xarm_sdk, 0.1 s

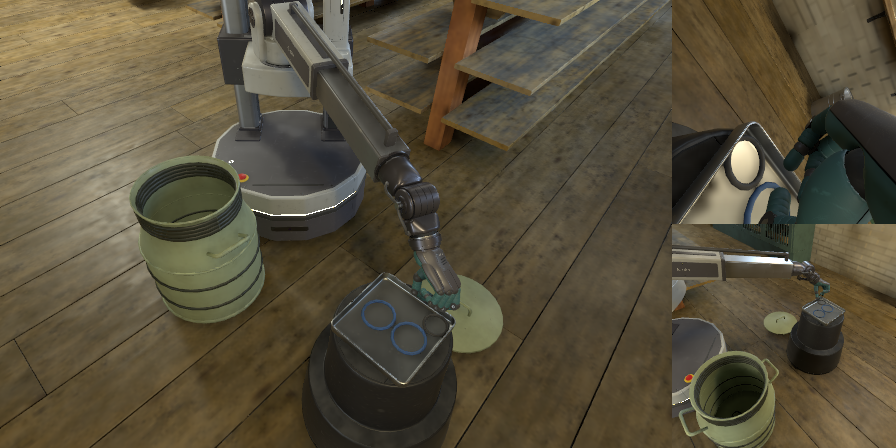R 885 333 459, 26 -27 -93, 71 71 0, 4, tips 17 31 104, 18 64 105, 6 36 87, -8 32 78, -18 32 70. Camera 1348 95 1181, -70 5 -71, 4 100 3
arm.set_servo_cartesian([885.0, 332.9, 459.4, -179.8, 22.1, 135.2])
arm.set_gripper_position(38)
arm.move_thumb(17.4, 30.9, 103.9)
arm.move_index(18.4, 64.1, 105.1)
arm.move_middle(6.1, 36.1, 87.1)
arm.move_ring(-8.3, 31.6, 77.7)
arm.move_little(-18.0, 32.0, 70.2)

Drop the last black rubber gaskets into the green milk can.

arm.set_servo_cartesian([885.9, 333.2, 431.0, -179.8, 22.1, 135.2])
arm.set_gripper_position(40)
arm.move_index(17.9, 64.1, 104.5)
arm.move_middle(6.1, 36.2, 87.4)
arm.move_ring(-8.4, 31.4, 77.9)
arm.move_little(-18.2, 32.4, 70.9)
